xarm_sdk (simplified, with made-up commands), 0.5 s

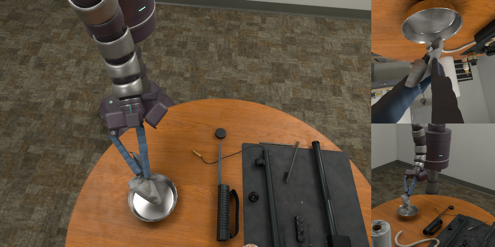R 624 -301 145, 74 -36 -56, 44 90 1, 2. Camera 908 -385 873, -40 33 -86, 62 79 1
arm.set_servo_cartesian([624.1, -301.1, 145.4, 179.2, 55.8, 153.3])
arm.set_gripper_position(13)

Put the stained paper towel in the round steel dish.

arm.set_servo_cartesian([651.7, -307.2, 143.6, 179.5, 55.7, 153.3])
arm.set_gripper_position(1)
